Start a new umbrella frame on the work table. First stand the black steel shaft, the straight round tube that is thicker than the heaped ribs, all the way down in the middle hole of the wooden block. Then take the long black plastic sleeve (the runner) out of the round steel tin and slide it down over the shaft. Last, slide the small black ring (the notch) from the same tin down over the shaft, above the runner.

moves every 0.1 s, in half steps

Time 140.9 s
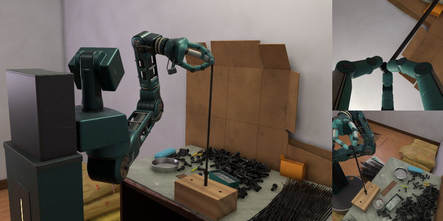C511 R534508525594531512484512598013t500482652i507504647m484509652e483556551

R504500505m509493495
R504500505m509493495
Rm509493495
R502500503m509493495
Rm509493495
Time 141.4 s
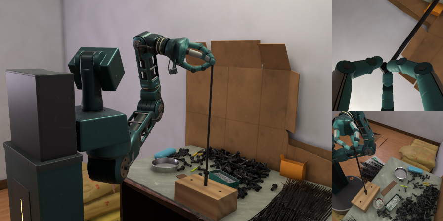C511 R535508526594532512484512598013t500482652i507504647m484509652e483557551

R500500500m509493495
Rm509493495
Rm509493495
R494496499499498498500m509493495
R489494498m509493495
R489494498m509492495
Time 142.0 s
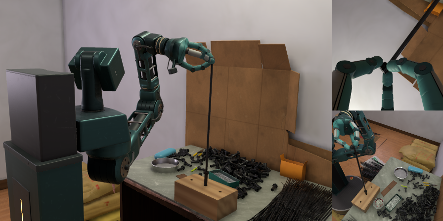C511 R534508526594531512483513598013t500482652i506504647m484509652e482556551

Rm509492495
R500500500m509492495
Rm509492495
Rm509492495
R500502500499502498500m509492495
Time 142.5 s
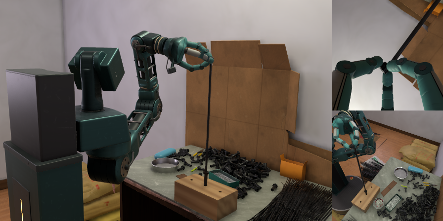C511 R534508526594531512483513598013t500482652i506504647m484509652e481556551

Rm509492495
R498504501m509492495
R500504500m509492495
R501504502m509492495
R504502505m509492495
